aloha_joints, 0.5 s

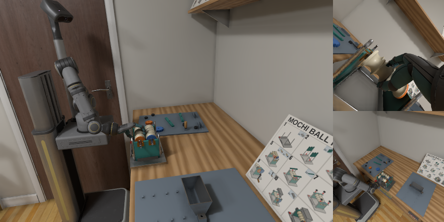R joints 98 25 30 132 93 59 -154, 364 -249 926, 62 5 -79, 78 5 62, 43, tips 13 11 104, 20 67 105, 6 67 105. Torso joints 523. Base. Camera 405 -1125 1391, 11 92 -37, 99 -13 -5
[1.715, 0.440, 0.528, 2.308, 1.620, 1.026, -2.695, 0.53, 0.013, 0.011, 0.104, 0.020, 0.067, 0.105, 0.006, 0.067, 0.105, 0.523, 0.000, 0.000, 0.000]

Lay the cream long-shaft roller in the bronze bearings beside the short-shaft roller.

[1.715, 0.439, 0.527, 2.308, 1.617, 1.025, -2.693, 0.59, 0.013, 0.008, 0.104, 0.020, 0.070, 0.105, 0.006, 0.069, 0.105, 0.523, 0.000, 0.000, 0.000]
